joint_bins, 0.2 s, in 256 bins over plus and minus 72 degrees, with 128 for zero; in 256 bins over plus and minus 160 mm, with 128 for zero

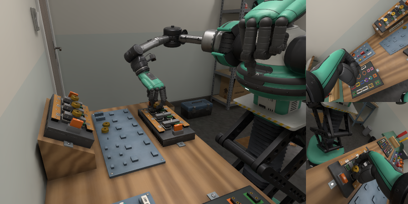R joints 108 60 -105 100 130 -77 -86, 432 -195 68, 1 -1 -100, -47 88 -1, 16, tips 14 33 123, 24 66 125, 6 64 125, -10 40 61, -21 39 55. L joints 126 73 -79 123 89 -93 50, 432 243 305, 0 0 -100, -100 1 0, 0, tips 21 -44 81, 17 -48 125, 6 -43 74, -10 -40 66, -22 -38 60. Torso joints 223. Base. Camera 736 500 387, -36 -85 -38, -92 39 0

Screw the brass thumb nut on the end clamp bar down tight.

130 138 126 139 122 144 153 3 128 128 128 128 128 128 128 128 128 128 128 127 128 128 127 128 128 128 128 128 128 128 0 128 128 128 128 128 128 128 128 128 128 128 128 128 128 128 128 128 128 128
